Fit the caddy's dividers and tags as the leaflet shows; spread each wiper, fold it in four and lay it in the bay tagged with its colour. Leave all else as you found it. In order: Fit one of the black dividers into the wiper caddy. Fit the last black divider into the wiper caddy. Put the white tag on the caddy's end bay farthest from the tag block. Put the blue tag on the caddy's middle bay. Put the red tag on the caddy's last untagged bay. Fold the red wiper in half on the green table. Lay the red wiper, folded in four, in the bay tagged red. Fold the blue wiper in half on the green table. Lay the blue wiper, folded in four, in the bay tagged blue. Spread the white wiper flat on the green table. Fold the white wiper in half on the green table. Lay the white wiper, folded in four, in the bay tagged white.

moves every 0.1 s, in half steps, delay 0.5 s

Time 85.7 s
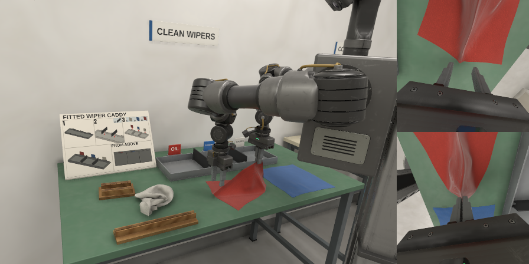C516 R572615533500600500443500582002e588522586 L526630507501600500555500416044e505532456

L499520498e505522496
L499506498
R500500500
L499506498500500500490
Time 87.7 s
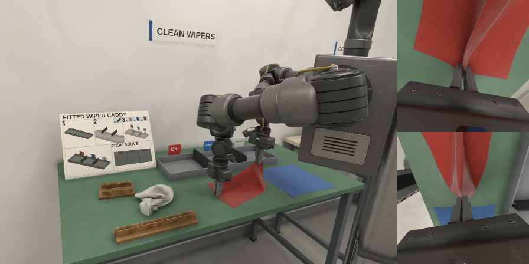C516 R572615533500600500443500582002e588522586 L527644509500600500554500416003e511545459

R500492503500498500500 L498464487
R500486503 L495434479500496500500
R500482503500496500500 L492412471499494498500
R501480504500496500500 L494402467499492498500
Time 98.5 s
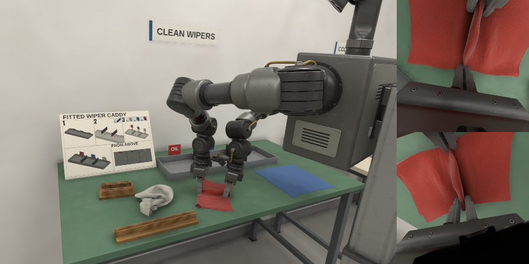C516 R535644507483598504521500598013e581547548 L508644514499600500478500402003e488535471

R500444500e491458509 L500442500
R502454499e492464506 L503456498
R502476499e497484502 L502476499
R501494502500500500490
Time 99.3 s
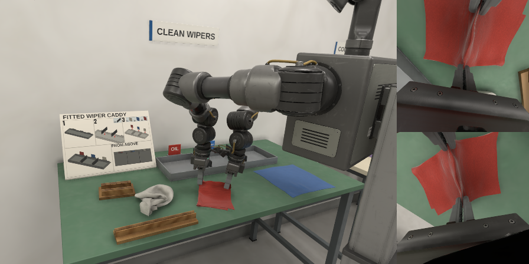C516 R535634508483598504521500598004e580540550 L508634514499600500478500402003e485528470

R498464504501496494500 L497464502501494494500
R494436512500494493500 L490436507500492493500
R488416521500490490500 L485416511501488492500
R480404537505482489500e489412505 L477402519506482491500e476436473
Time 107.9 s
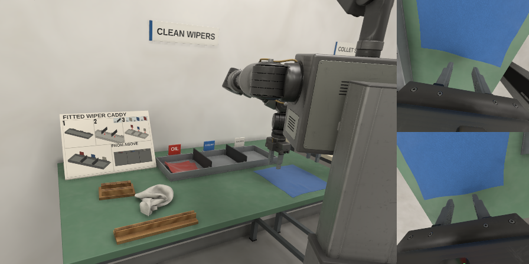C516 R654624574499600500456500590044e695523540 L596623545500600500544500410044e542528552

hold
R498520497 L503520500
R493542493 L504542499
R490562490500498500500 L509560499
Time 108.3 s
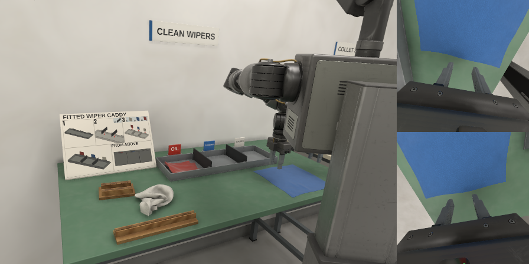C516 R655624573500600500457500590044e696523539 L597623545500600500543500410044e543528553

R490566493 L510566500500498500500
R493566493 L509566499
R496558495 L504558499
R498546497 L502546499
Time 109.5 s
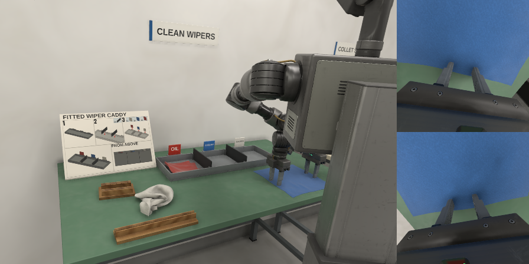C516 R653644571500600500456500590044e690539538 L599644545500600500544500410044e547544550

R501506502500500500490 L498504501500500500490
R501506502500500500490 L498504501500500500490
R501506502500500500490 L498504501501500502490
R500506500500500500492 L498504501500500503490
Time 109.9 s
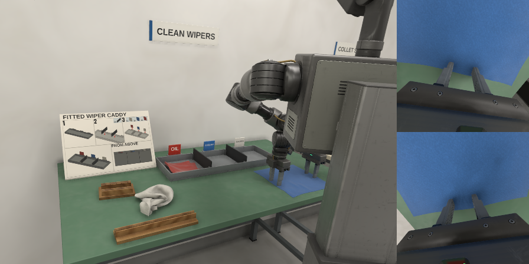C516 R653644571500600500456500590035e690539538 L599644545500600500544500410039e547544550

R500506500498500501492 L500504503498500501492
L500504503500500500494e504494502
hold
hold
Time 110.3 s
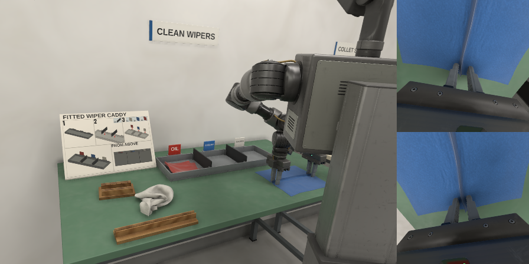C516 R653644571500600500456500590016e690539538 L599644545500600500544500410021e546544550

hold
hold
hold
hold
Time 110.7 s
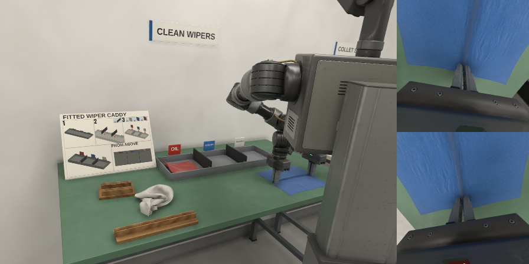C516 R653644571500600500456500590006e689539538 L599644545500600500544500410004e547544550

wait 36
R499486496500502500500 L496484498
R499464491500504500500 L492462496500504500500
R497432485501506502495e526444508 L488432497500506500500
R494408477500508500500e534434505 L484410495500508500500
R492398471500512500500e531432505 L483400493500510500500
R490402465500514500500e527438503 L479402491498514501500
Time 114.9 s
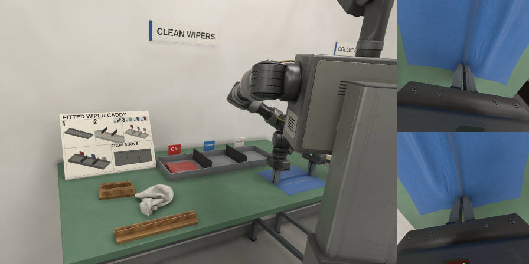C516 R653644571500600500456500590005e689539538 L599644545500600501544501410003e548543550

R483406453500520500500e523440501 L470406490498520501500e471412504
R477418435497526500500e516452498 L458420486498526501500e463408500
R468436415497534500500e504466499 L447436482500534500500e453428492
R458452397500540500500e484462502 L440452479500540500500e442448488
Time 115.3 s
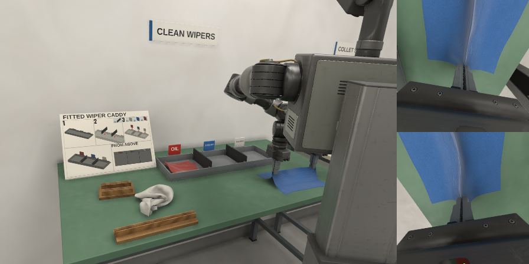C516 R652630568500600500460500592002e695530539 L596630544500600501540501408003e544535552

R449472389500542500500e466476505 L438472479498542501500
R445484387497544500500e446476507 L440486479498544501500
R442494386497544500500e423482506 L446494480498544501500
R442498386497544500500e416490507 L450498482500544500500
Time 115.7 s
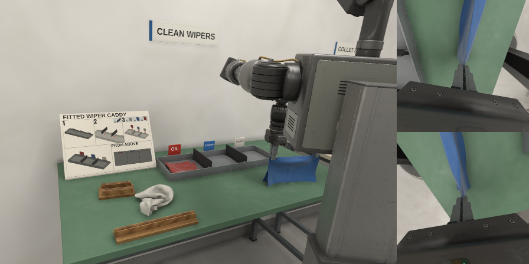C516 R648612557500600500475499597002e700518539 L590612542500600501525501403003e538518553

R442506393498544501500 L455504483500542500500
R447510413498540501500 L466510490498538501500
R469528458497528500500 L485528513497528502500
R495542506496516501500 L505542541494516502500
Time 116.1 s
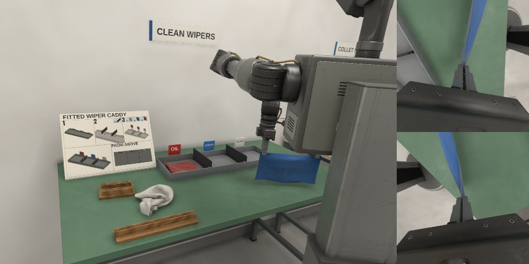C516 R637606535500600501505499600002e694512540 L577606538500600500495500400003e526510550

R516546550492508503500 L521546564494506502500
R529544570491502504500 L531542577492502503500
R532540578491500504500 L531540577491500504500
R531542577491500504500 L530542575491498504500
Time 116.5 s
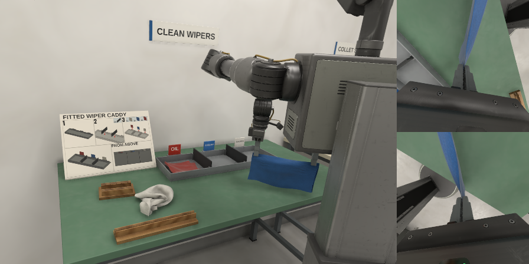C516 R626608516500600500532500595002e677513541 L569607535500600500467500406003e517511548

R528548573489500505500 L528550573491498504500
R526556570487500507500 L526556570489500505500
R527560567487500507500 L527560567488500504500
R526560563488502504500 L523560562488500504500
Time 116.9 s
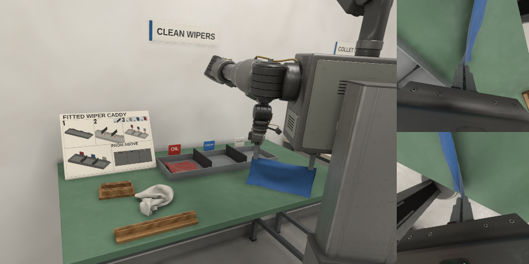C516 R629617525498600495537506593002e682520541 L573616548498600495462494408003e521517549

R520560555488502504500 L521558556489500505500
R517554547491500504500 L516554550489500505500
R514544537494500505500 L514544539492500503500
R512532526494500502520 L511532529497500502519
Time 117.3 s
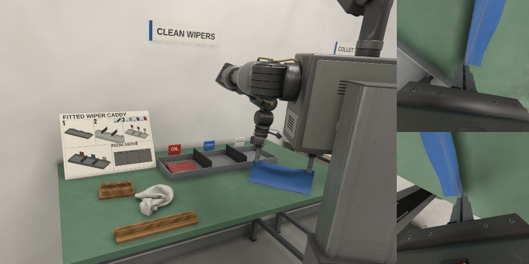C516 R635627540495599486536515592002e691527540 L579627562494599486463485408003e534524552

R505516514 L506516515
hold
hold
L497500500500500500500
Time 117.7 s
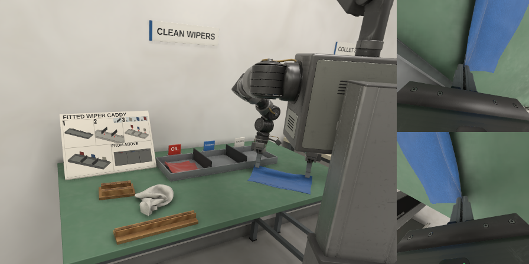C516 R639639551491597478536524590002e689536539 L584639573491597477464476410003e553534552

hold
R501500502 L501498502
R502492506 L504480509
R503482508 L511460515501496502522
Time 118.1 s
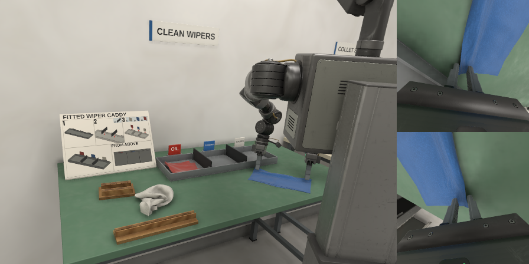C516 R640642554491597476536526590022e686539538 L585642576490597476464475410022e562539551

R508468514501498502500 L528446502504490499500
R513460515501496502522 L548444480510482497500
R525456517506490501500 L560454457515474497500
R533458511510484503500 L567468439518468497500
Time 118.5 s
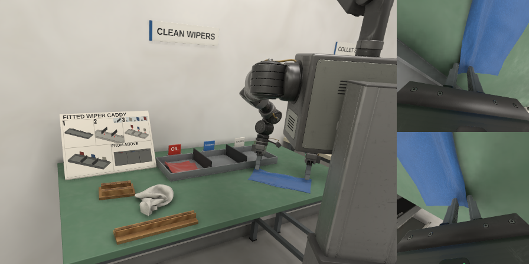C516 R641642554491597476536526590022e686539538 L585641576490597476464474410022e562539551

R544464505514476505500 L570476427516464495500
R554472500516468505500 L574478424517462493500e484500502
R562476497517464503500e561458493 L574478424517462493500
R562478497517462503500e559456489 L575480426514462492510
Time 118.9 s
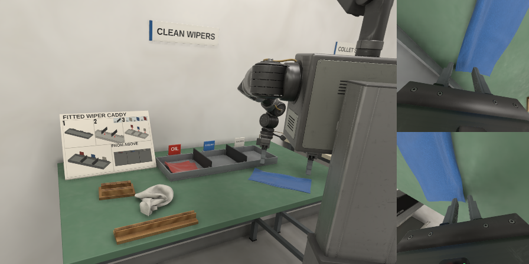C516 R643635557490597477534525591029e688535539 L592631575493598480472479406044e559532552

R561478495517456503500 L579484428511460492500
R556482492517450503510 L579488432510456493500e559502497
R549486492514444502500 L584492439506454495500e577496494
R543490491512438499500 L589498443505452496500e589490490
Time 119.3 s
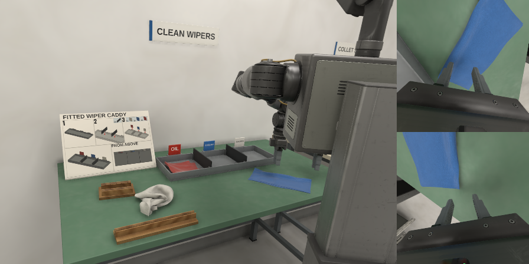C516 R652629558491599485516516597044e699527539 L605626561500600492496492400044e552531553

R534496493508436497500e520488493 L592502446502450496500e600498482
R526498491505438496500e518500494 L590502450502448496500e598504476
R516502491503448498500 L582504456500454497500e586514472
R511502495502462499500 L567504463500462497500e566516475
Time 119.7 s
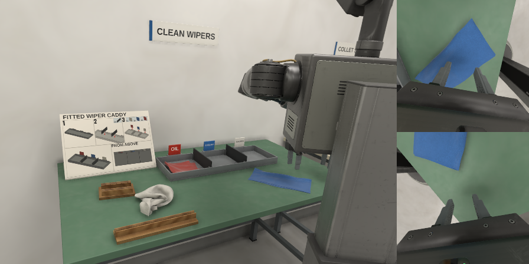C516 R664624556493600495483504599048e711519536 L621623546506600502524500403054e559532552

R506500498502480499500 L539502479500478497500
L513500491
hold
L497500500500500500500
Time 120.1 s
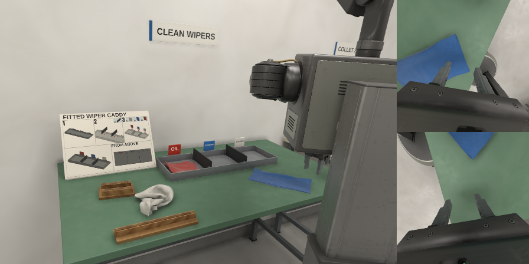C516 R670624554496600497443500582054e716516534 L639623535507600506556501417054e578532549

hold
hold
B500500503
L500498500 B500500514
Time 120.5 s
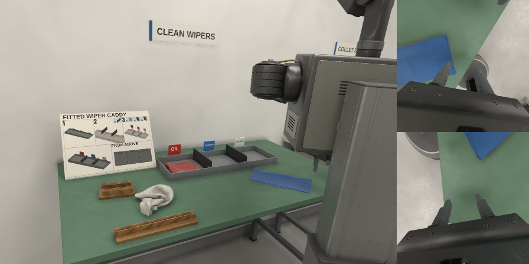C516 R672624554497600498433499574054e716515534 L646623531507599507567500426054e588534545

R497500500 B500500530
R494500502499498498500 B500500545
L494500502 B500500556
B500500565
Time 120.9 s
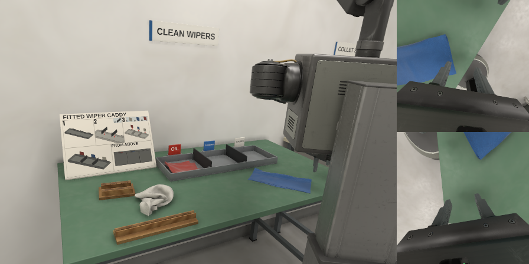C516 R672624554497600498433499575054e716515534 L646623531507599507567500426054e588534545

R497498500 B500500569
L499500498 B500500569
B500500567
B500500561
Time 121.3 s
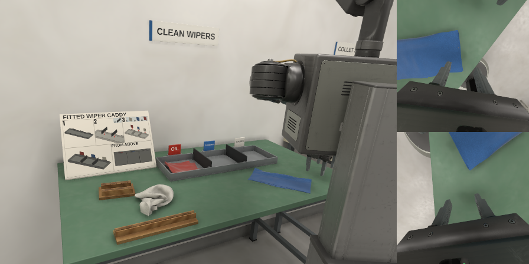C516 R659624559497600497426500567054e708515542 L637623534506599508574500433054e579534542

B500500550
R502500499 B500500538
L504500499 B500500524
R504500499
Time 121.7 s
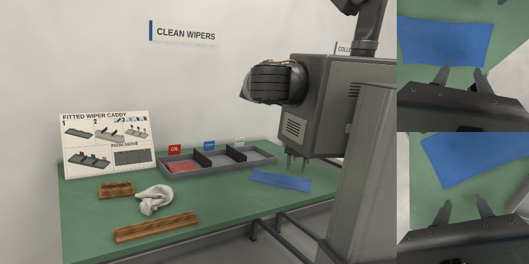C516 R632624566498600497413500550054e683515559 L615623537505599509587500450054e557534533

R506500501 L506498501
hold
hold
hold
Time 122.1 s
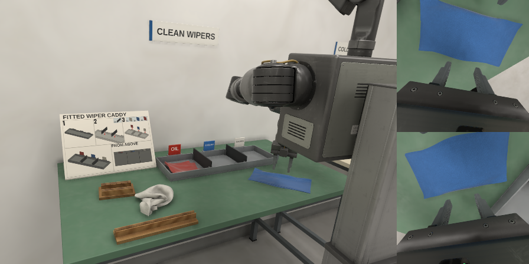C516 R612624567499600497407500537054e663515568 L600623536504599509593500463054e542534523

R499504498 L497504500
R499522498502502499500e500526500 L500522503502502499500e502504499
R500544497e500552500 L501544504503502498500e498530494
R500562497504504499500 L500562507504502499500
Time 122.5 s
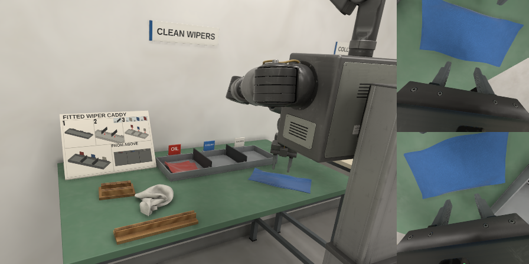C516 R613624567499600497407500536054e661515569 L600623536503599509593500463054e542534522

R499572498504504499500 L497572507506502498500
R497568500504502499500 L497568507
R499558498e494552492 L497560502
R500542497e503544493 L500542500
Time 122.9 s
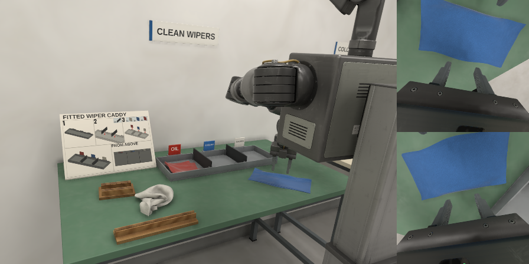C516 R612626567499600497407500537054e661517569 L600626536504599510593500462054e542534522

R502526499e504534495 L502526499
R500512500 L502512499500502500500
hold
R500506500 L500506500500500500500
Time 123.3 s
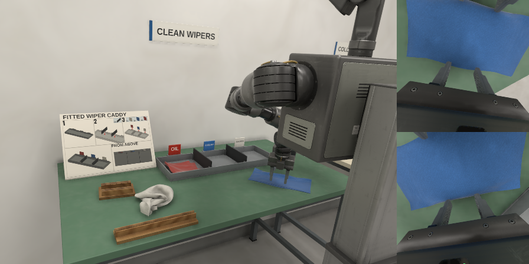C516 R612640567500600500408500539054e659529568 L600640537505599513592500462054e542544519

hold
R501506502500502500490 L500506500500500500490
R501506502500502500490 L500506500500500500490
R500506500500500500490 L500506500500500500490
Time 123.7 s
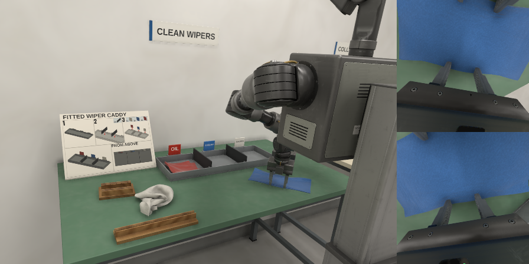C516 R612644566500600500408500539054e659536567 L600644537505599513592500461054e542548518

R500506500500500500490 L498506501498500501490
R502506499500500500490 L498506501498500501490
R502506499500500500490 L498506501500500500490
R501506502500500500490 L497506500500500500490
R501506502500500500490 L497506500500500500490
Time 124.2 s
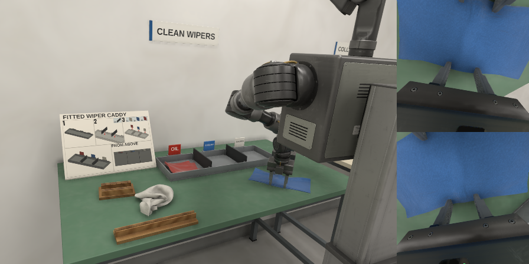C516 R612644566500600500408500539045e659536567 L600644537506599513592500461049e542548518

R501506502500500500490 L497506500498500501490
R501506502500500500490 L500506500498500501490
R501506502500500500490 L500506500500500500492
R500506500500500500492 L500506500500500500493
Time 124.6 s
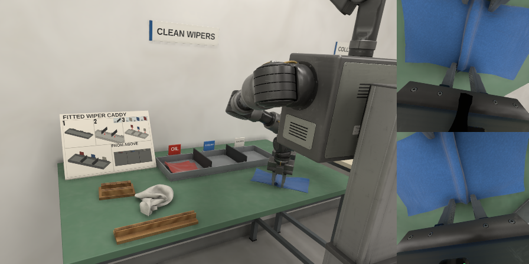C516 R612644566500600500408500539035e659536567 L600644537506599513592500461030e542548518

R500506500500500500492 L500506500500500500494
R503506500500500500494 L500506500500500500495
R503506500500500500494 L500506500500500500495
R503506500499500498495 L500506500498498501495
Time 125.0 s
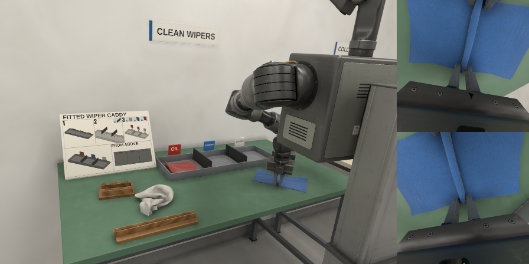C516 R612644566500600500408500539017e660536567 L600644537505599513592500461013e542548518

R503494500499500498495 L500494500
R503474500 L500474500499500498500
R501454502 L500454500
R500446500 L499444498500500500500e494458512
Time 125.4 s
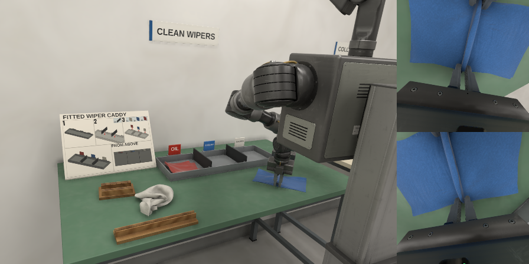C516 R612644566499600500408499539010e660536567 L600644537505599514592500461011e542548518

R500454500 L500454497
hold
R501494502502500499490
hold
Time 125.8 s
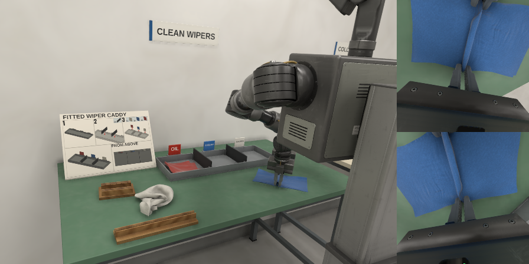C516 R612642566500600500408500539004e660534568 L600642538505599513592500461010e542547519

L498500501
hold
R502496499 L499496498
R502486499 L502486499
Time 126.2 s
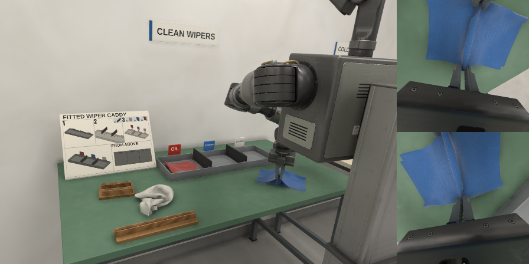C516 R612634566500600500408500539004e662529569 L600633537505599513592500461010e541541520

R500476500 L500476500
R498470501 L500470500
R500474500 L499474498
R500484500 L499484498
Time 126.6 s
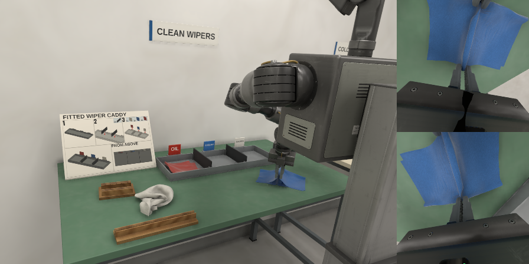C516 R612634567500600500408500539003e661528569 L600634537505599513592500461010e541541520

hold
R500500500
hold
hold
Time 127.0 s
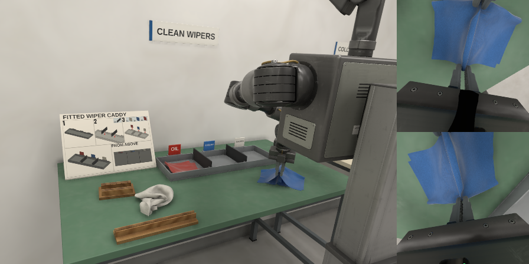C516 R612630567500600500408500539003e662526569 L600629538505599513592500461010e540538521

R500508500 L500512497
R500518500 L500524497
R502528499498500501500 L502536499
R501532502 L500542500
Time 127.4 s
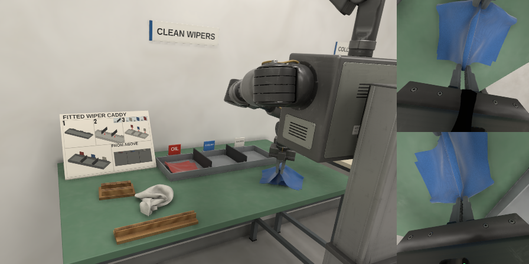C516 R612628567500600500408500539003e662524569 L600627537505599513592500461010e540537521

R501530502 L500540500
R501522502 L499532498500500500540
R502512499 L500518497
hold
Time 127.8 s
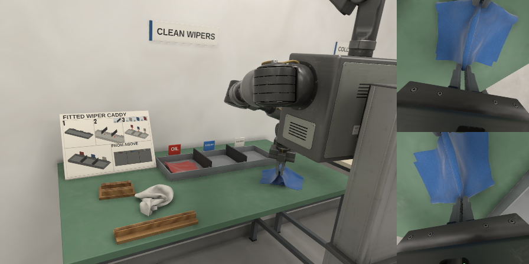C516 R612629566500600500408500539003e662526569 L600630537505599513592500461010e540539521

R500500500
hold
hold
hold
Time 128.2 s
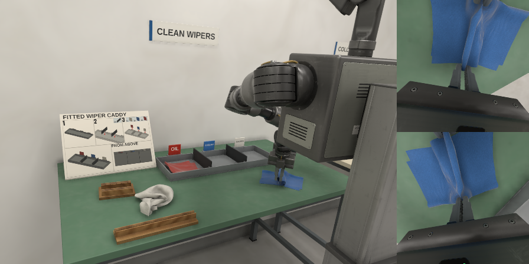C516 R612635567500600499408500539003e662530568 L600637537505599513592500461010e541544519

hold
R500500500500500500519
hold
hold
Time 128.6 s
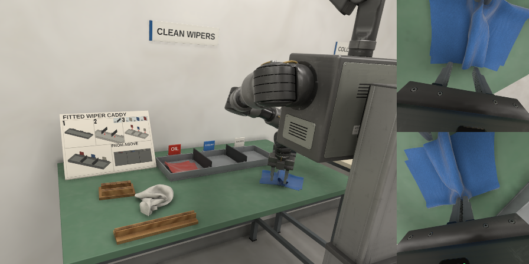C516 R612636567500600500408500539003e662530568 L600638537505599513592500461050e541545519

hold
hold
hold
R500494500 L499488498
R500484500 L499466498
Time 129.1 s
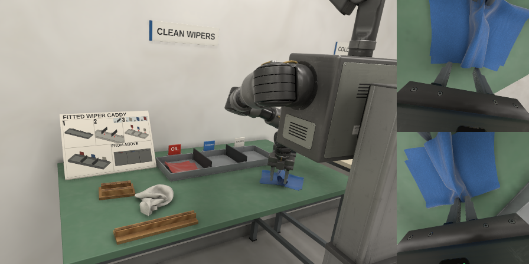C516 R612636567500600500408500539019e662530568 L600638537505599513592500461050e541545519

R498470501e502472503 L492444499498504501486e488454511
R497456502500502500500 L483428500498508501500
R490452503501512502514 L460436502498518501500
R478454501500526503500 L429458507495530504500
R466462500497540502500 L405478512494542505500
